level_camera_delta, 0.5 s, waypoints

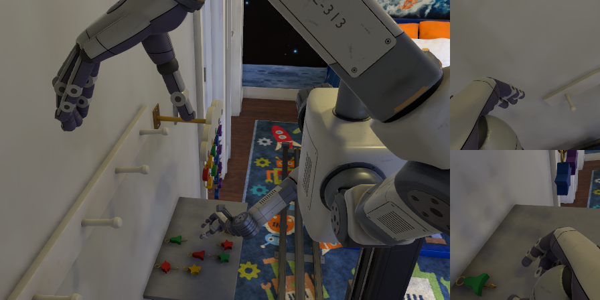R -81 1063 1122, -74 67 1, 4 3 100, 26, tips 15 18 124, 15 75 126, 6 44 74, -10 40 66, -22 39 60. L -101 199 395, 0 100 0, 100 0 -1, 96, tips 15 12 123, 21 -106 124, 4 -106 125, -13 -107 122, -28 -104 102. Base. Camera 1120, 0 53 85, 100 0 0

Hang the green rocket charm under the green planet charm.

R422513500503492464501t500500500m500500500r500500500l501500500 L500500500 B500500500
